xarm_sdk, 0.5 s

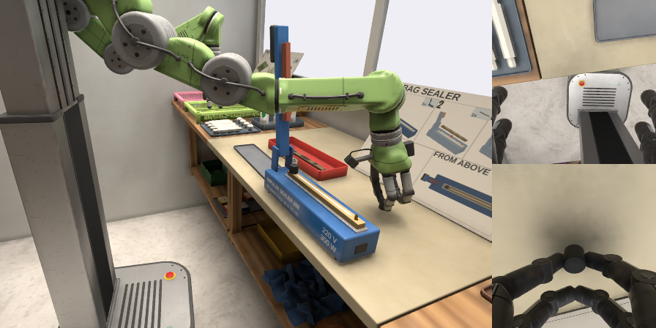R 683 -379 45, 29 -6 -96, 21 98 0, 15, tips 18 -15 146, 18 17 146, -18 6 143, -18 -5 143. L 341 186 169, 0 0 -100, 0 -100 0, 126, tips 18 74 147, 18 -74 147, -18 -74 147, -18 74 147. Base. Camera 212 -887 381, 22 89 -39, 97 -22 3
right.set_servo_cartesian([683.3, -378.7, 44.7, 179.9, 17.2, 167.8])
right.set_gripper_position(104)
right.move_thumb(18.1, -15.0, 146.0)
right.move_index(18.4, 16.5, 146.0)
right.move_middle(-18.4, 5.8, 142.8)
right.move_ring(-18.4, -4.8, 142.5)
left.set_servo_cartesian([341.0, 185.7, 168.9, 180.0, 0.0, 0.0])
left.set_gripper_position(850)
left.move_thumb(18.4, 74.0, 146.6)
left.move_index(18.4, -74.1, 146.5)
left.move_middle(-18.4, -74.1, 146.5)
left.move_ring(-18.4, 74.1, 146.5)
base.move(0.0, 0.0, 0.0)

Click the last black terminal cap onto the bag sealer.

right.set_servo_cartesian([683.3, -379.1, 48.5, 179.9, 17.1, 168.4])
right.set_gripper_position(6)
right.move_thumb(18.1, 0.7, 139.2)
right.move_index(18.4, -5.4, 136.0)
right.move_middle(-18.4, -5.9, 137.0)
right.move_ring(-18.4, 6.9, 136.7)
left.set_servo_cartesian([341.2, 185.6, 168.9, 179.9, 0.0, 0.0])
base.move(0.0, -0.1, 0.0)
